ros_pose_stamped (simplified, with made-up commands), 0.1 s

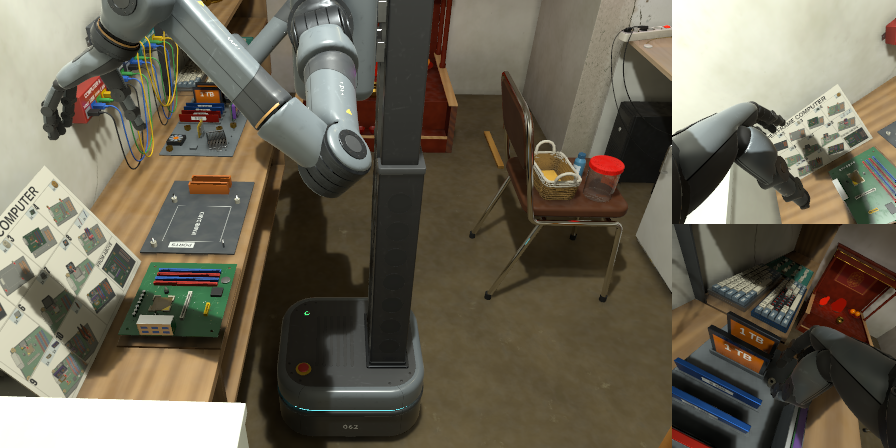R 422 -610 59, 24 7 -97, -4 -100 -8, 12, tips 17 26 124, 25 66 125, 6 44 75, -13 40 66. L 407 449 473, 0 0 -100, -100 0 0, 96, tips 17 13 122, 29 -106 123, 6 -107 125, -18 -107 121. Base. Camera 34 1249 872, 1 -80 -60, -100 0 0
right_pose: {position: {x: 0.4215, y: -0.6098, z: 0.0589}, orientation: {x: -0.992, y: 0.024, z: -0.123, w: 0.036}}
right_gripper: {position: 0.0125}
right_thumb: {thumb_x: 0.0169, thumb_y: 0.0262, thumb_z: 0.1237}
right_index: {index_x: 0.0253, index_y: 0.0663, index_z: 0.1248}
right_middle: {middle_x: 0.0056, middle_y: 0.0440, middle_z: 0.0747}
right_ring: {ring_x: -0.0131, ring_y: 0.0403, ring_z: 0.0664}
left_pose: {position: {x: 0.4073, y: 0.4489, z: 0.4730}, orientation: {x: 0.707, y: -0.707, z: 0.000, w: 0.000}}
left_gripper: {position: 0.0960}
left_thumb: {thumb_x: 0.0169, thumb_y: 0.0127, thumb_z: 0.1219}
left_index: {index_x: 0.0291, index_y: -0.1060, index_z: 0.1235}
left_middle: {middle_x: 0.0056, middle_y: -0.1070, middle_z: 0.1246}
left_ring: {ring_x: -0.0180, ring_y: -0.1070, ring_z: 0.1210}
base: {forward: 0.0000, left: 0.0000, turn_left: 0.000}

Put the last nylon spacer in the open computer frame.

right_pose: {position: {x: 0.4217, y: -0.6105, z: 0.0399}, orientation: {x: -0.991, y: 0.025, z: -0.127, w: 0.045}}
right_gripper: {position: 0.0121}
right_thumb: {thumb_x: 0.0170, thumb_y: 0.0260, thumb_z: 0.1237}
right_index: {index_x: 0.0256, index_y: 0.0661, index_z: 0.1247}
right_middle: {middle_x: 0.0056, middle_y: 0.0440, middle_z: 0.0748}
right_ring: {ring_x: -0.0133, ring_y: 0.0401, ring_z: 0.0657}
left_pose: {position: {x: 0.4075, y: 0.4488, z: 0.4730}, orientation: {x: 0.707, y: -0.707, z: 0.000, w: 0.000}}
